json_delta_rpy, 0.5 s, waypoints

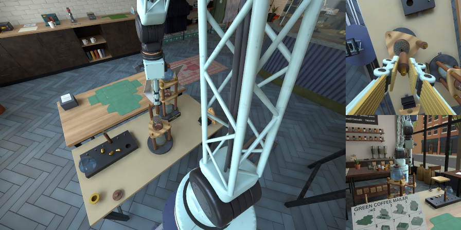R 527 -90 1186, 1 2 -100, 92 -39 0, 23. Base. Camera 42 163 1661, 53 -40 -75, -60 -80 0

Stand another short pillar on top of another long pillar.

{"arm": {"position": {"x": -37.9, "y": -48.4, "z": -61.8}, "rotation": {"roll": -1.1, "pitch": 1.1, "yaw": -0.1}, "grip": 0.00}, "base": {"forward": 0.0, "left": -0.1, "turn_left": 0.0}}
